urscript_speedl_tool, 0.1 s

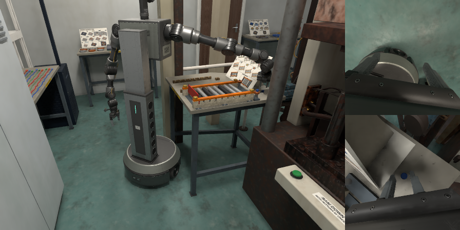R 704 630 1607, 19 88 43, 91 0 -42, 36. L -583 1078 1846, 0 100 0, 28 0 96, 110. Base. Camera 1549, -1 48 88, 100 2 0

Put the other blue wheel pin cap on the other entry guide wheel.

speedl(in_tool([-0.054, 0.003, 0.092, -0.05, -0.02, 0.02]), a=5) # right
rq_move(172) # right
speedl(in_tool([0.000, 0.000, 0.000, 0.00, 0.00, 0.00]), a=5) # left
rq_move(0) # left
set_base([0.000, 0.000, 0.00])
